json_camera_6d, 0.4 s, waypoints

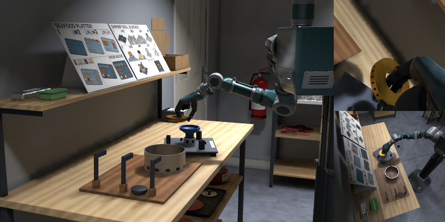R 85 32 1935, -15 93 32, -98 -17 3, 20, tips 18 31 124, 22 67 126, 6 66 125, -10 43 56, -22 42 51. Base. Camera 1390, 0 -98 -19
{"arm": {"position": [0.085, 0.032, 1.935], "rotation": [-0.083, 0.316, -0.945, -0.985, -0.173, 0.029], "gripper": 0.020, "thumb": [0.018, 0.031, 0.124], "index": [0.022, 0.067, 0.126], "middle": [0.006, 0.066, 0.125], "ring": [-0.010, 0.043, 0.056], "little": [-0.022, 0.042, 0.051]}, "base": [0.000, 0.000, 0.000]}

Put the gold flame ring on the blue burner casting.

{"arm": {"position": [0.143, 0.039, 1.988], "rotation": [-0.320, 0.312, -0.894, -0.941, -0.210, 0.264], "gripper": 0.006, "thumb": [0.020, 0.065, 0.109], "index": [0.021, 0.046, 0.119], "middle": [0.006, 0.049, 0.117], "ring": [-0.011, 0.043, 0.055], "little": [-0.021, 0.042, 0.051]}, "base": [0.000, 0.000, 0.000]}
